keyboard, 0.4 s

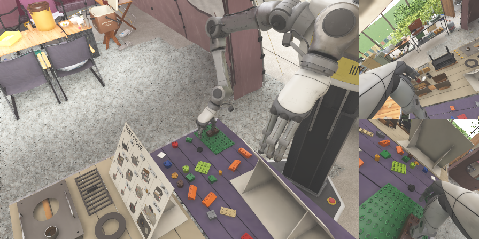R 70 1016 1005, 4 100 5, -83 6 -55, 46, tips 12 7 133, 17 93 135, 7 47 80, -10 43 70. L 190 433 413, 0 100 0, 68 0 73, 104, tips 9 10 133, 25 -112 135, 7 -113 135, -11 -113 131. Base. Camera 1057, -5 67 74, 100 7 0

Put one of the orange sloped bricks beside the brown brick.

R> a1 r26 s1 x5 thumb 0 1 0 L> a2 w2
